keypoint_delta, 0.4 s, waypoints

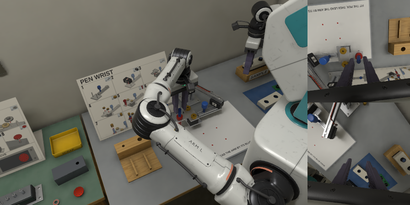R 367 678 844, 0 100 -1, 46 0 89, 46. L 52 734 673, -2 100 2, -89 -1 -46, 28. Base. Camera 888, -6 71 70, 100 8 0

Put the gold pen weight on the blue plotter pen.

R457520520517500495481500507 L474458452502500499502500499 B499500500
